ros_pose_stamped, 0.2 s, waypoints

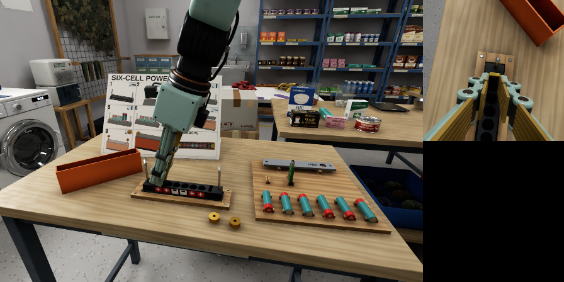R 773 -575 57, 35 0 -94, 0 -100 0, 17. Base. Camera 552 -119 363, 17 -90 -40, -98 -19 1
pose: {position: {x: 0.7734, y: -0.5755, z: 0.0571}, orientation: {x: -0.984, y: 0.000, z: -0.177, w: 0.002}}
gripper: {position: 0.0174}
base: {forward: 0.0000, left: 0.0000, turn_left: 0.000}

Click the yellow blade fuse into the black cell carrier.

pose: {position: {x: 0.7735, y: -0.5745, z: 0.0591}, orientation: {x: -0.984, y: 0.000, z: -0.177, w: 0.002}}
gripper: {position: 0.0000}
base: {forward: -0.0001, left: -0.0001, turn_left: 0.000}
